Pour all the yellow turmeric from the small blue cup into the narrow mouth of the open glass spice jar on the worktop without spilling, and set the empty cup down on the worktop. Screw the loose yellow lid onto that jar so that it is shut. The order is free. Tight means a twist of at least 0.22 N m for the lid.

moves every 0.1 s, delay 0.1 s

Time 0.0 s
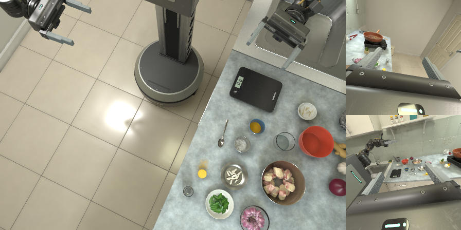C576 R431657356594510467467495406110e346696417 L564657331439507421421490561110e633683434

hold
R502503498 L501503499
R505507496500501500497 L503508498501498499500
R509511493500502500500 L504512496502497499500
R511512492500503500500 L505515496503496499500e499496507
R511513492500503500500 L506516495503496499500e497476517
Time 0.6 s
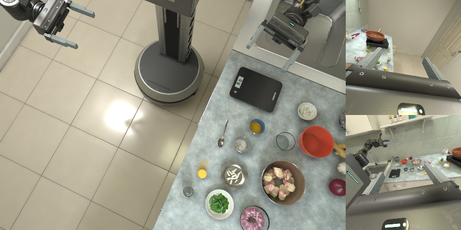C576 R433660354593510465466495406107e347698416 L565660330441509420419490558110e633684434

R511514492501503500500 L505516496502497499500e494449528
R511515492501503500497 L505517496502497499496e489425525
R512516491500503500500 L508520494503495498500e487423513
R513516489500503500500 L511522492503494498500e491450500
R514519488501503500500 L511526491504494498500
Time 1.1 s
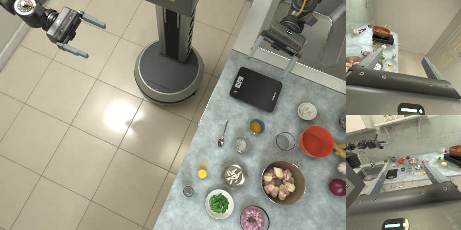C576 R440668349591510460461495408104e351704414 L568670327448515416415490551106e629656444

R517519486500503500497 L513529490504493498500
R523526483500505500500 L516540488506491497500
R527533479501507500497 L517549487507488497496
R529537477501507500500 L518555486508487496500e509512477
R529538476501507500497 L519555486509487496500
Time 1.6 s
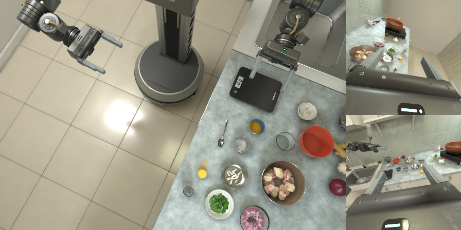C576 R451682340587511453453496412098e359713410 L576690321463525411407490535102e631656438

R530538476501507500500 L520556486509487495500
R530538476501508500497 L520555486509487495496
R530537477500508500500 L520554486508487496500
R530539477501508500496 L520555486508486496500
R529538476501507500500 L518554486508487496500
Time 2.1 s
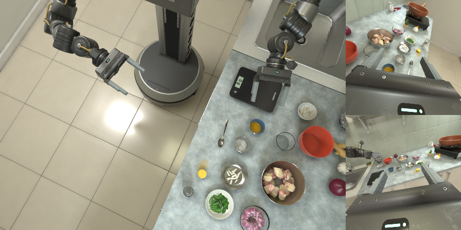C576 R467702327581511442442497419088e375727406 L587720313487541410401493511098e635665422

R529537476501507500497 L515551487508488496500
R529538476500507500500 L511543488507490497500
R529538477500508500500 L508535490506492497500e498514469
R528536478501508500500 L504524493503495498500e499511477
R526532480501507500497 L501514496502497499500
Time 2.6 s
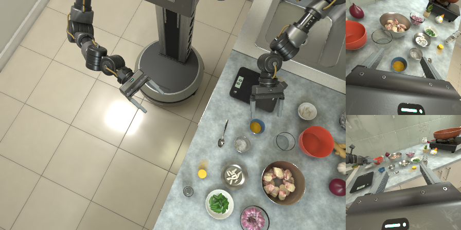C576 R482722315573512433432498426085e394739406 L593743306506552415400499493098e636674403

R519525485500505500500 L500507499
R511517490500503500500
R504507495
hold
hold
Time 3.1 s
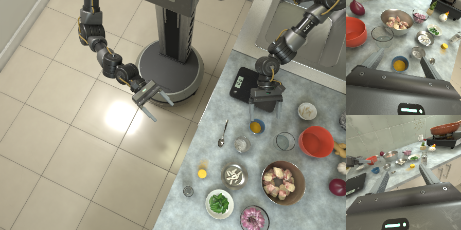C576 R490731309569513429428499430082e405743406 L593745306507553416400500491098e635675399

hold
R499501500e503504502 L500500500
R499506500e503509502 L500505500e500506500
R500514500e502515501 L500514500e500515500
R500521500e500520501 L500521500e500521498
R500524500e500522501 L500524500e500522498
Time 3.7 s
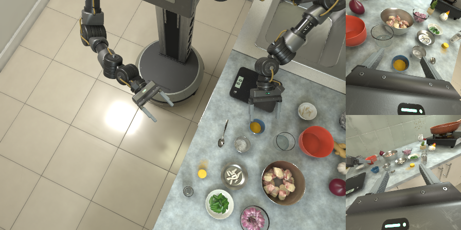C576 R489734309569513429428499431082e406747406 L593748306507553416400500491098e635678399

R500522500e499522501 L500523500e500521498
R499516500e499519499 L500516500e500520502
R499508500e499512499 L500508501e500512503
Re500503499
hold
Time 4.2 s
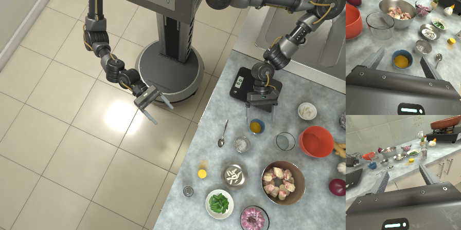C576 R489744309569513428428499431082e406757406 L593758306507553416400500491098e635688399

hold
hold
L499505497500500500496
L499511494
R500500500 L499519490500499499494e495504473
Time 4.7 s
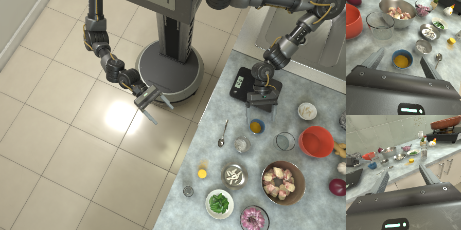C576 R489744309569513429428499431082e406757406 L593759305507553416400500491094e635688398

L499525488e491501462
L499523489500500500497e491500466
L499516492e493501476
L499507497
hold
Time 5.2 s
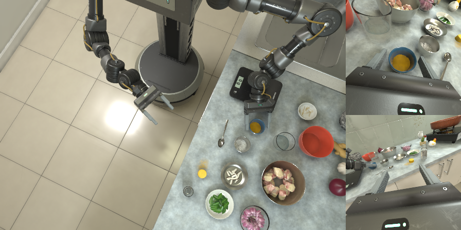C576 R489744308569513428428499431082e406757406 L593769300508553416400500491085e631689383

L500500501
L500500500500500500494
L500500500
L500500500500500500494
hold
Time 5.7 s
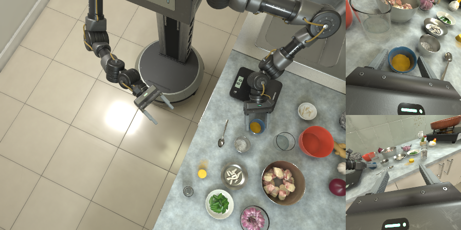C576 R489744309569513429428499431082e406757406 L593769300508553416400500491079e631689383

L500499501500500500494
hold
L500500500500500500494
hold
hold
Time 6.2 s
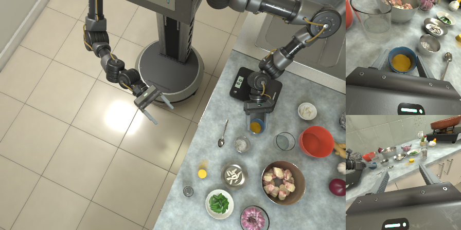C576 R489744309569513429428499431082e406757406 L593769300508553416400500491070e631689383

hold
L500494500
L499487500
L498475499500499501500
L496465498501498502500
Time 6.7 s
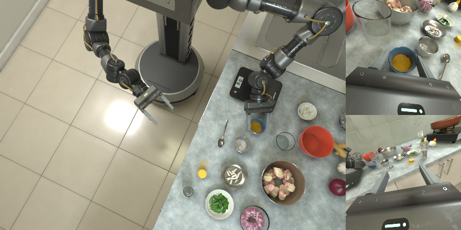C576 R490744309569513429428499431082e406757406 L592766300508553416400500491070e632688385

L492459495502497503500
L488457492502496505500
L484461487503494507500
L480466483504492508500
L473475478505491509500
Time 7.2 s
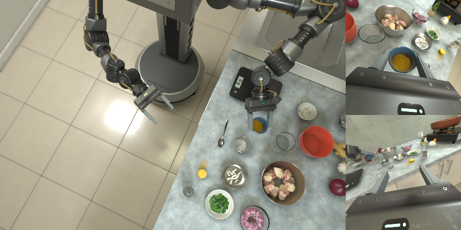C576 R490743309569513428428499431082e406757406 L587745296509557418402491483070e633683390

L467484473505490510500
L462491469505489510500
L459496467505489511500
L456500466505489511500e456505436
L454501467505489511500e453497443
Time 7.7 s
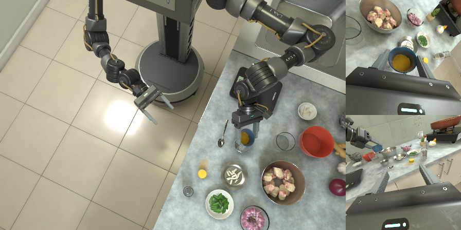C576 R490744309569513428428499431082e406757406 L569739281511566426410475465070e619688359

L455500467505490511500e455488452
L456500468505490512500e456482459
L456498467505490512500e455478465
L456498468505490511500e454476470
L457499468505490511500e452479473
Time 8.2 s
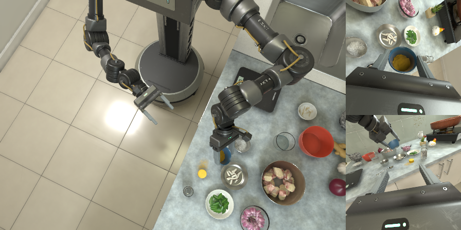C576 R489743309569513428428499431082e406757406 L545739263510575435425463446070e595681335

L457499468505490511500
L456500467505490512500
L456502467505490512500
L456504467504489513500
L456504468505489513500
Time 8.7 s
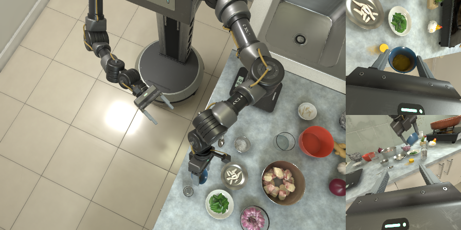C576 R489744309569513428428499431082e406757406 L522739246506583444446456429070e569676323

L458504470504490512500
L462504473504491510500
L470503478503493508500
L480502486502495505500
L490502493500498503500
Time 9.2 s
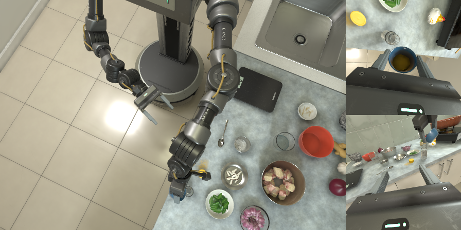C576 R489744309569513428428499431082e406757406 L503741232499587452467454418070e536678319

hold
hold
hold
hold
hold
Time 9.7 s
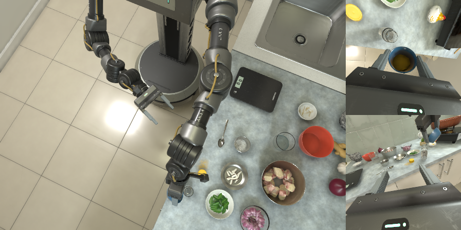C576 R490744309569513429428499431082e406757406 L502741231498587451469453417070e531679319

L500499500
L502501500500500502500
L504502500500500504500
L508505500500500508500
L511508500500500512500
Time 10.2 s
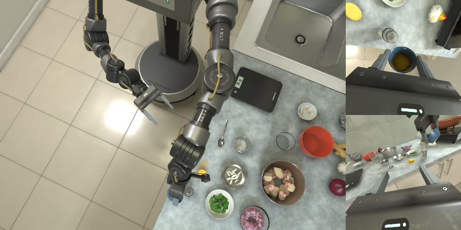C576 R489744309569513429428499431082e406757406 L503742231494587451470452418070e533679319

L512508501500500516500
L510505501500500517500
L507501501499500515500
L504500501499500513500
L502499501500500511500
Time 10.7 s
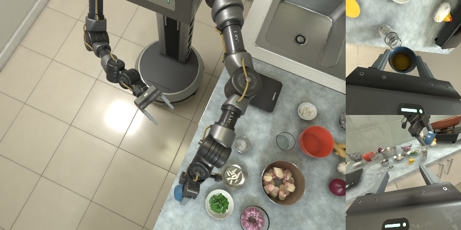C576 R490744309569513429428499431082e406757406 L508745231472583451484446418070e554685319

L502500500500501509500
L501500500500501508500
L501500500500500507500
L501498500499500507500
L501499501499500507500
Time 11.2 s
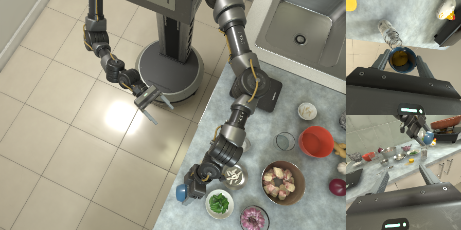C576 R489744309569513429428499431082e406757406 L509745231460577451492444418070e562689321

L502499501500500507500
L501499501500500507500
L502499500500500507500
L502499500500500507500
L501498500500500507500
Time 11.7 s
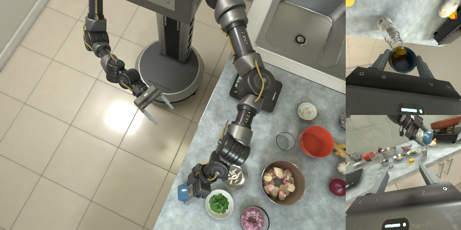C576 R489744309569513429428499431082e406757406 L510745231450572451499443418070e568693322

L501499500499500506500
L501499501499500505500
L501499501500500505500
L501500501500500504500
L501499500500500503500
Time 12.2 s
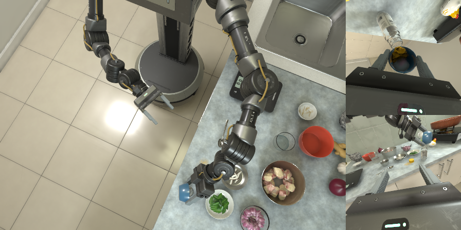C576 R489744309569513429428499431082e406757406 L510745231443566451505443418070e571696324

L501499500500500503500
L501499500500500504500
L500499500500500504500
L500500501500500503500
L501500501499500503500
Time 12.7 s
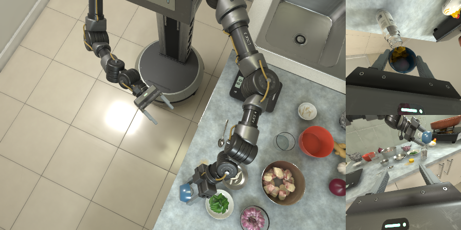C576 R489744309569513429428499431082e406757406 L511744231440563451509444418070e573697325

L501499500499500504500
L501499500500500504500
L501499501500500504500
L501499500500500503500
L500499500500500503500
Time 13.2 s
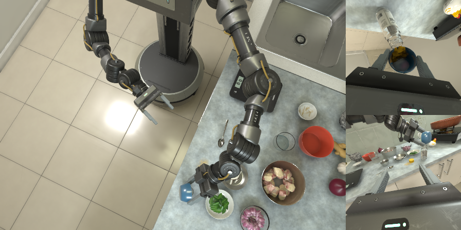C576 R489744309569513429428499431082e406757406 L511744231436558450512444418070e575699326

L500499500500500503500
L501500501500500504500
L501500501500500504500
L501500500499500504500
L500499500499500503500
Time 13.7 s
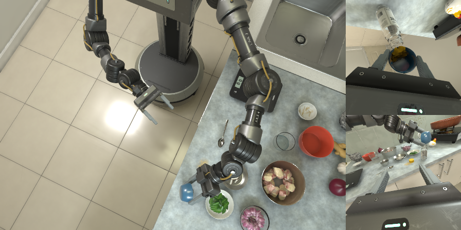C576 R489744309569513429428499431082e406757406 L511744231432554450516445418070e576701326

L500500501500500503500
L500499501500500503500
L501499500500500504500
L501499500500500504500
L501500500500500504500
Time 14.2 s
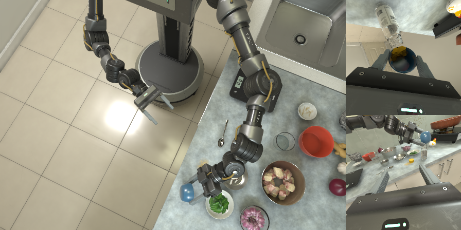C576 R489744309569513429428499431082e406757406 L512744231429550450519446418070e577703327

L501500501500500503500
L501499501500500503500
L500499500499500504500
L500500500499500504500
L501500500500500503500
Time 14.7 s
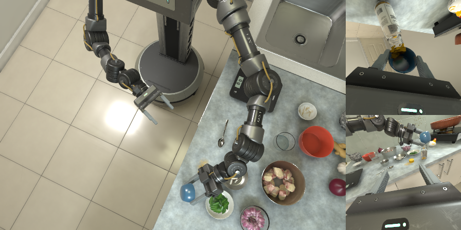C576 R489744309569513429428499431082e406757406 L512744231426545450523447418070e578705328

L501499500500500503500
L501499501500500504500
L501500501500500504500
L501500500500500503500
L500500500500500503500
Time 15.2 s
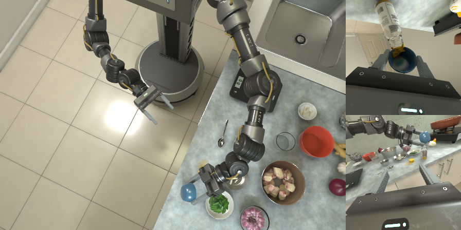C576 R489744309569513429428499431082e406757406 L513745231423541450526449418070e579707329

L500499500500500504500
L501499501499500504500
L501500501499500503500
L501500501500500504500
L501500500500500504500
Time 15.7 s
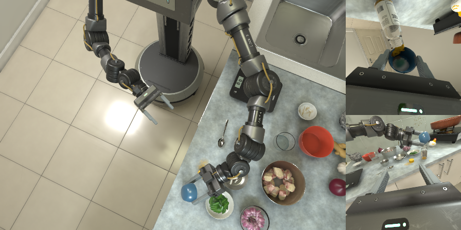C576 R489744309569513429428499431082e406757406 L513744231421536450529450419070e579710330

L501500500500500505500
L501500500500500506500
L501500500500500506500
L501500501499500506500
L501500501499500507500
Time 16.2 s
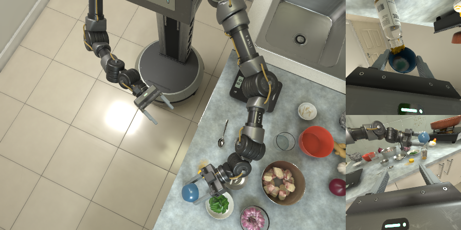C576 R489744309569513429428499431082e406757406 L514745231418528450534453418070e579712330

L501499500500500507500
L501500500500500508500
L501499500499500509500
L502499501499500510500
L503497501500500511500
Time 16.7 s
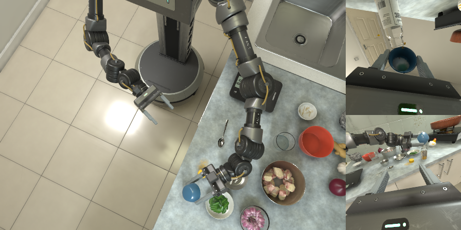C576 R489744309569513429428499431082e406757406 L514745231415515450540458419070e578717331

L502497501500500512500
L502496500499500512500
L502496500499500511500
L501495500500500511500
L502496501500500511500
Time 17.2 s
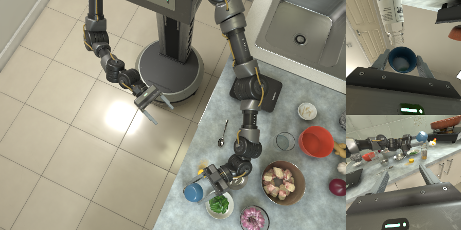C576 R489744309569513429428499431082e406757406 L516743231413497450548467419070e574723332

L502497501499500511500
L501498500499500511500
L500500500500500509500
L500500500500500506500
L501500500500500503500
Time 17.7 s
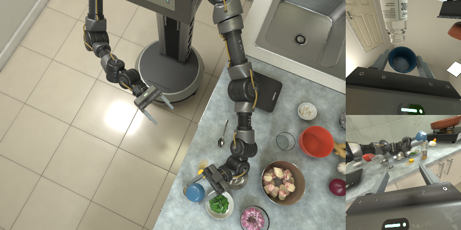C576 R489744309569513429428499431082e406757406 L517742231415482450553476419070e568727332

hold
hold
hold
hold
L499499501500500498500
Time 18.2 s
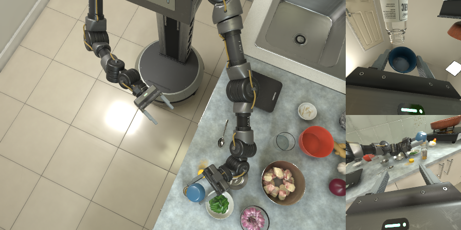C576 R489744309569513429428499431082e406757406 L517742231416480450553477419070e567727331

L498498501500500495500
L498498500500500491500
L497497500500500487500
L497495500501500484500
L495495501501500481500
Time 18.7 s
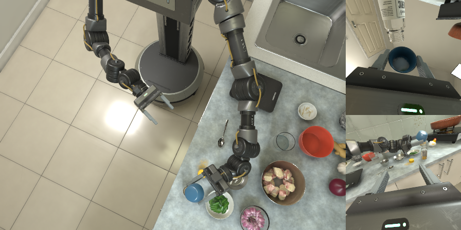C576 R489744309569513429428499431082e406757406 L516742231414493450549469419070e572725332

L495495501500500480500
L494495501500500481500
L494494501501500481500
L496495502500501481500
L502496506498502481500
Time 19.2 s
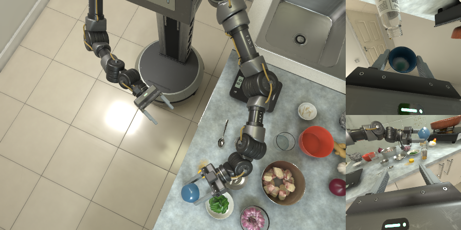C576 R489744309569513429428499431082e406757406 L513739232417523450536454419070e580714331

L509497511497502482500
L516497517495503482500
L521498520493504482500
L523499522493505483500
L523500522493505483500e526483515
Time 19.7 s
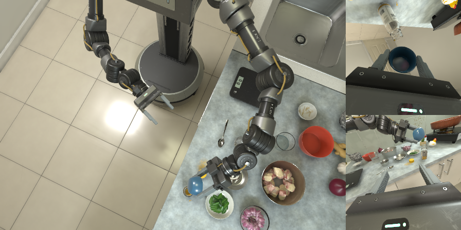C576 R490744309569513429428499431082e406757406 L520738239426545450514438423070e589704333

L524499522493505483500
L524499523493505483500
L524500522493505483500
L525499522492505482500
L525500522492505482500
